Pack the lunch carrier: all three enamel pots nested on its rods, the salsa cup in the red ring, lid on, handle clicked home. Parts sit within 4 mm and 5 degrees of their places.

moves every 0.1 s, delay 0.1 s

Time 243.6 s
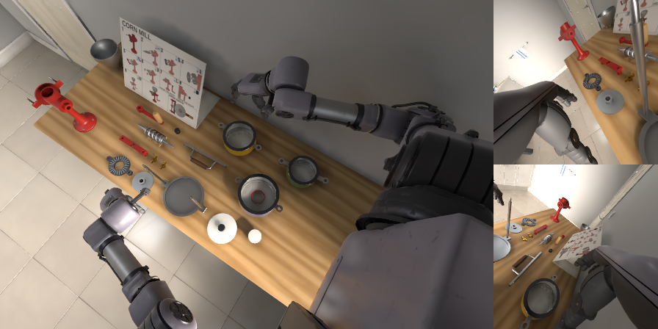C571 R504668356500600500416500554096t515488623i526605624m505606625r484606622l460602603e600625312 L398713288500600500584500446096t515512623i526395624m505394625r484394622l460398603e463637211

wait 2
Rr501490501l500498501
Rr504458494l505476507
Rr505437467l511447495
Rr504449447l512440467
Rr501477457l507461453
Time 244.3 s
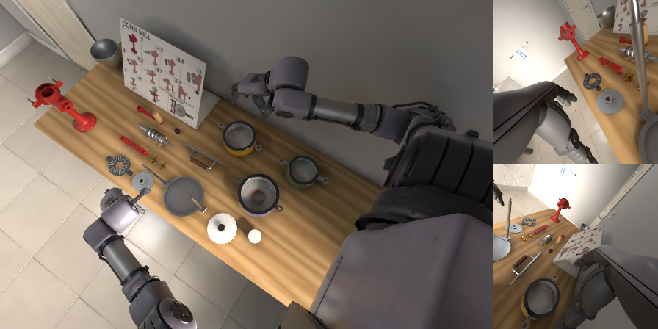C571 R504668356500600500416500554096t515488623i526605624m505606625r488563614l466575610e600625312 L398713288500600500584500446096t515512623i526395624m505394625r484394622l460398603e463637211

Rr500496479l502489466
Rr500499493l499501485
Rr500500495l500501494
Rr500501496 B499502504
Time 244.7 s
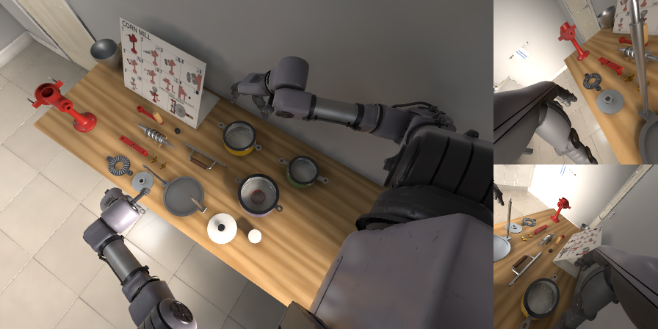C571 R504668356500600500416500554096t515488623i526605624m505606625r489539569l473537563e600625312 L398713288500600500584500446096t515512623i526395624m505394625r484394622l460398603e463637211

Rl500500498 B496507516
B491514532
B486520548
B482525560
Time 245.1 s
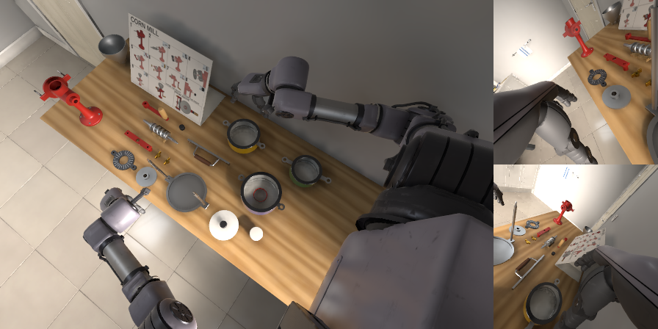C571 R499670354500600500415500552096t515488623i526605624m505606625r489540566l473537560e596627312 L395715284500600500585500448096t515512623i526395624m505394625r484394622l460398603e461639208

B479528568
B478530573
B479530571
B480529569
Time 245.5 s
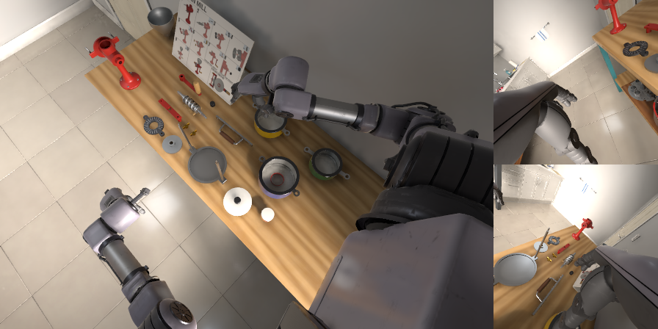C571 R497667353500600500413500550096t515488623i526605624m505606625r489540566l473538560e593625314 L395712280500600500587500450096t515512623i526395624m505394625r484394622l460398603e464636202

B482525561
B485520548
B490514534
B495507518
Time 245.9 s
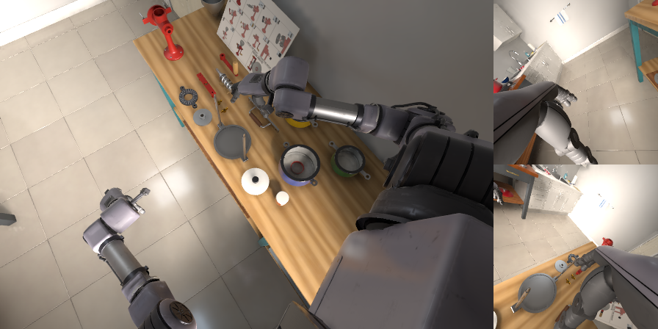C570 R499667357500600500416500554096t515488623i526605624m505606625r489540566l473538560e594624314 L394712289500600500584500446096t515512623i526395624m505394625r484394622l460398603e459635211

hold
hold
hold
hold
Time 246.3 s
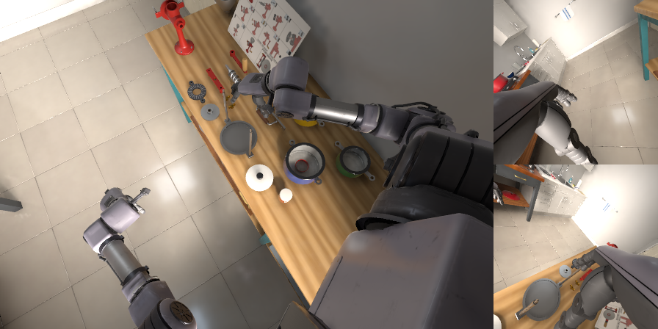C571 R503669358500600500416500555096t515488623i526605624m505606625r489540566l473538560e599626314 L397714290500600500584500446096t515512623i526395624m505394625r484394622l460398603e461637213

hold
R501501500500501500500
R506505497500505500500t500503501i500497501m500496500
R513511493501509501500t500507501i499493501m500493500
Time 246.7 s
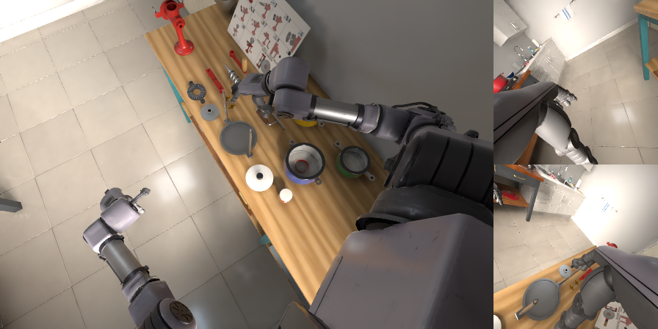C571 R503669357500600500417500556096t515488623i526605624m505606625r489540566l473538560e599626313 L397714290500600500584500446096t515512623i526395624m505394625r484394622l460398603e461637213

R519517490501514501500t500510501i499490501m500490500
R523521488501517501500t500511501i499490500m500489500
R524523487502519501500t500510500i499490500m500489500
R525523487502519501500t500511500i499490500m500489500
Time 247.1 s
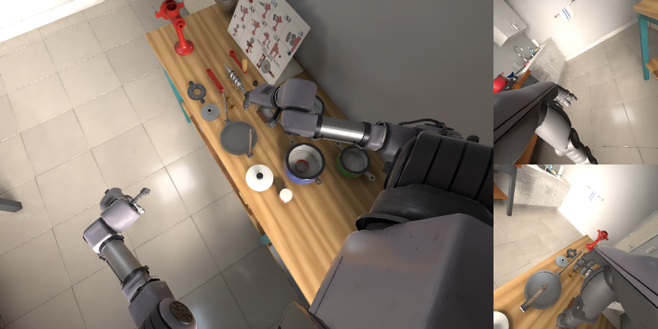C571 R512678352498600502433497574076t515501625i525592626m505592625r489540566l473538560e605630300 L397714290500600500584500446096t515512623i526395624m505394625r484394622l460398603e461637213

R525523487502519501500t500510500i499491500m500494500
R526522488502519501500t500512500i500495500m500494500r500500499l500500499
R526523487502520501500t500499500i500501500m500499500r500499500l500500499
R525523487501520501500t500500499i500499500m500497500r500500501l500500499
